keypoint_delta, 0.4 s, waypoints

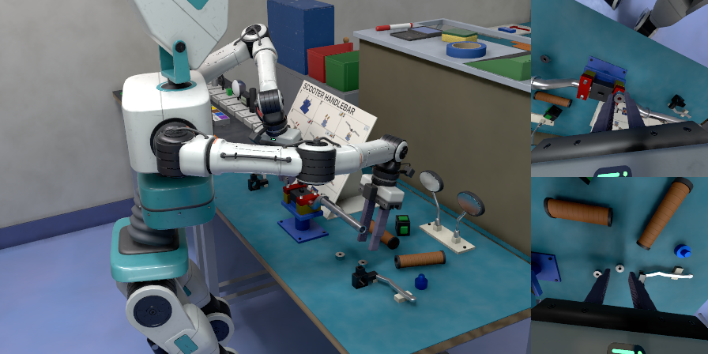R 229 855 1447, -23 97 -10, 42 0 -91, 43. L 26 768 1686, 15 97 22, -82 0 57, 23. Base. Camera 930, -2 41 91, 100 5 0

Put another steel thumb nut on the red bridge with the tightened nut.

R500500500 L501507501519500485481499511
